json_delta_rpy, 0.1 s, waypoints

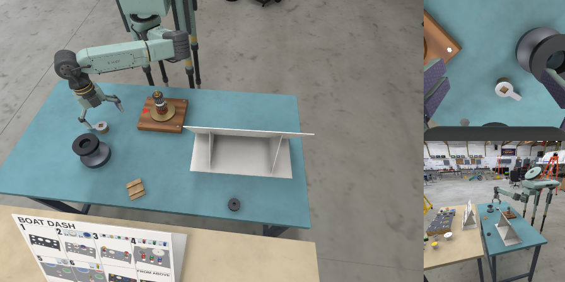R 712 -69 170, 6 7 -100, 75 -66 0, 120. Base. Camera 1204 422 858, -52 -8 -85, -10 99 -3

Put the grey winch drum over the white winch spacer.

{"arm": {"position": {"x": 81.2, "y": -83.9, "z": -38.0}, "rotation": {"roll": -4.1, "pitch": 3.2, "yaw": -2.3}}, "base": {"forward": 0.4, "left": 0.4, "turn_left": 0.0}}
